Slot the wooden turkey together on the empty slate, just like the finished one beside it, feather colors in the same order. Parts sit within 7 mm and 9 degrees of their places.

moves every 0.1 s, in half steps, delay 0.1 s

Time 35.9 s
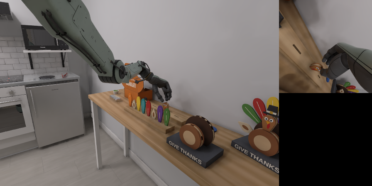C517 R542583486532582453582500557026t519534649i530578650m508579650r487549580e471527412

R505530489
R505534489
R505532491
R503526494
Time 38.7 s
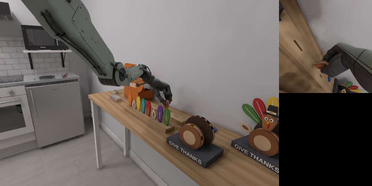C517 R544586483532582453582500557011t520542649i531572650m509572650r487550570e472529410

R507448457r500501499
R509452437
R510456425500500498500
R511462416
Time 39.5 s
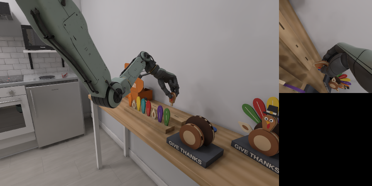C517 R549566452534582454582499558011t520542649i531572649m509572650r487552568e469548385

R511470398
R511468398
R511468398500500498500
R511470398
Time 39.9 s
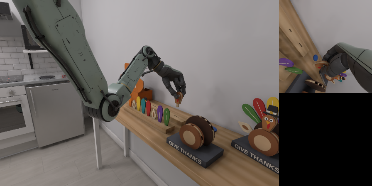C517 R551560433534583455581499558011t520542649i531572649m509572650r487552568e468553375

R511474398
R511480398
R509486396
R508502403
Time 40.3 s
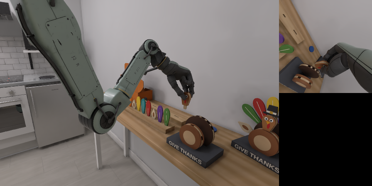C517 R554554407535583456581497559011t520542649i531572649m509572650r487552568e465558361

R507522417
R504536441
R501538472
R501528492
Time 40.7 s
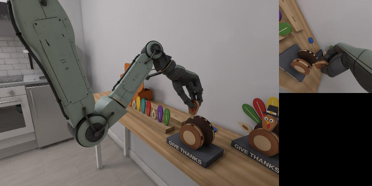C517 R555558392534583455581498558011t520542649i531572649m509572650r487552568e461560353

hold
hold
hold
R498502498500496498500
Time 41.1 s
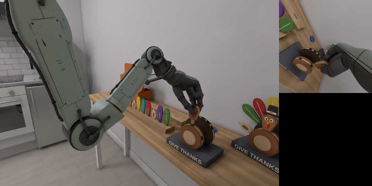C517 R555561391535582455581498558011t520542649i531572649m509572650r487552568e459561351

R496506498498494498500
R498510498498496498500
R500512500
R500518500
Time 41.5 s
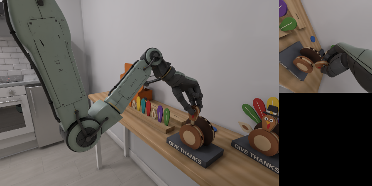C517 R555562391537581455580497561011t520542649i531572649m509572650r487552568e457561349

R500522500498500500500
R498518502496500498500
R496512504494500497500
R497510506491500495500
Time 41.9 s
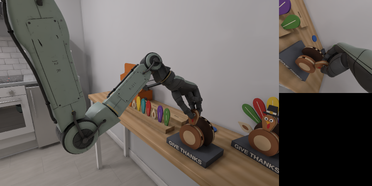C517 R555566391537580454580498561011t520542649i531572649m509572650r487552568e455562348

R496508504493500495500
R498506502
hold
hold
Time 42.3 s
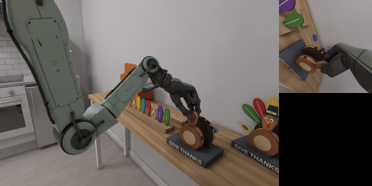C517 R554568391540577450580498561011t520542649i531572649m509572650r487552568e454562348

R500502500498500500500t500508498i500497499m499495498
Rt500503500i500499500m500498500
Rt500499500i500501500m500501500
hold
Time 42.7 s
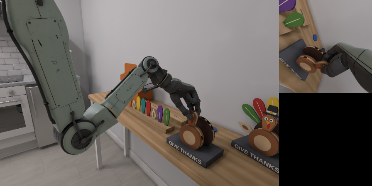C517 R554568391540577449580499561012t519541649i531572650m508572650r487552568e454562348

Ri500501500
Rt500499500i500501500m500501500
Rt500497500i500503500m500503500
Rt500492499i500506500m500507499r500499503
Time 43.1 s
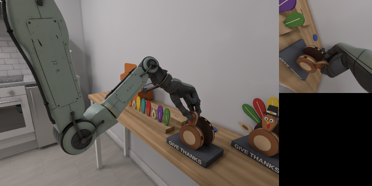C517 R554568391540577449580499561016t519539649i531574650m509574650r487552568e454562348

Rt500494499m500505499r500497507
Rr500497508
R500496500i500500501r500498508
R498482504i500499500
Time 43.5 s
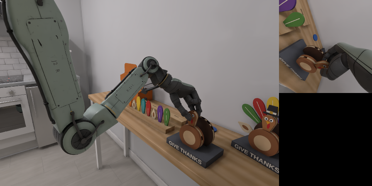C517 R554568391540577449580499561027t519533648i531580650m509579650r487549575e454562348

R495466509r500500503
R491454511t500500501
R490448517r500500501
R482452534
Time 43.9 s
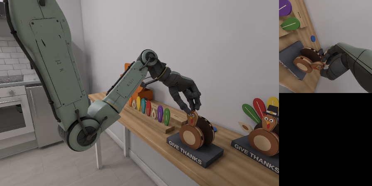C517 R553560393540577450580499561027t519533649i531578650m509579650r487548579e456561350

R470460556502500502500t500502500i500499500m499499500
R460478575t500505499i500496500m499496500
R455492587502500502500
R453502591502500504500t500504500i500496500m500496500
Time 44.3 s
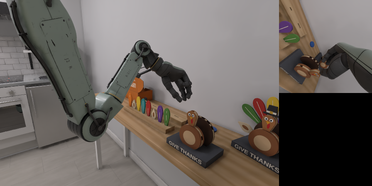C517 R545553407539577450579498561022t519536649i531576650m508577650r487548579e460560359

R454512593502500504500t501503500i499500500m500500499
R454516593502500504500t500499500i500499500m500499500
R453516591502500504500t501500500
R453518591504500504500t500503499i500498499m500498500r500500499
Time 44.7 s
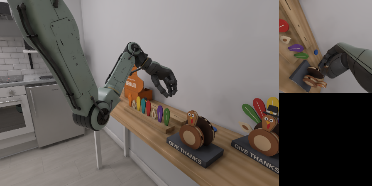C517 R535556427538579451580499560018t519538648i530574650m508575649r487548579e460557369

R453520589t500500501i500499500m500500501r500500501
R453522589504500504500t500501500m501500500r500501500
R455528587t500504499i500498500m500498499r500500498
R460540579504498504500t500499500i500501500m500499500r500501500
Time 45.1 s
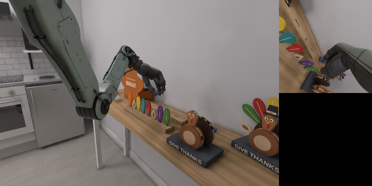C517 R524560447536581453580500560016t520539649i531573650m508574650r487549580e459553380

R469548566t500499500i500501500r500500501
R480550542m500501501
R490542521
R499526506
